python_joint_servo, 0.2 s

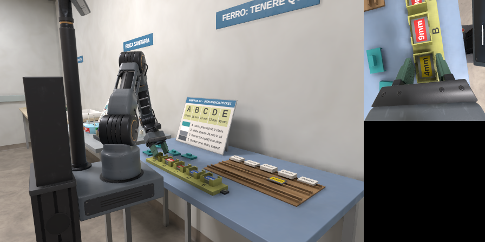R joints -52 31 119 -30 64 -22, 313 188 50, 7 -64 -77, -99 -11 0, 49. Torso joints 523. Base. Camera -182 -823 395, 52 84 -17, 85 -53 -2
arm.servo_j([-0.909, 0.549, 2.082, -0.525, 1.109, -0.389])
arm.gripper.move(0.049)
torso.move(0.523)
base.move(0.000, 0.000, 0.000)

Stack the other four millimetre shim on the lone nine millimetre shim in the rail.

arm.servo_j([-0.869, 0.495, 2.107, -0.543, 1.123, -0.425])
